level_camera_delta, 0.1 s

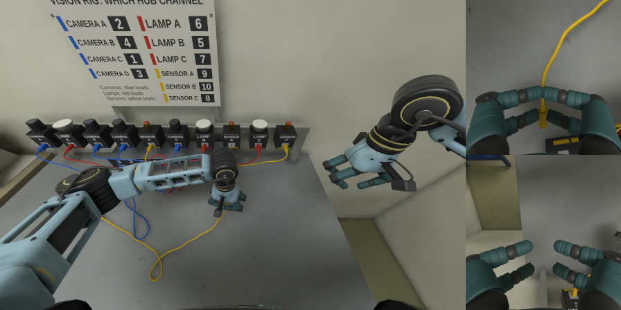R 288 339 220, -1 100 0, -100 -1 0, 25, tips 19 -21 109, 19 21 109, -19 21 109, -19 -20 109. L -22 521 246, 0 100 -1, -97 0 24, 0, tips 19 4 106, 19 -6 108, -19 -12 108, -19 11 107. Base. Head 0 47. Camera 574, 0 73 68, 100 0 0

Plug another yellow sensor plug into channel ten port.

R500500500500500500500t500499500i500501500m500500500r500499500 L490517547504480500500t500490492i500516485m500517486r500484487
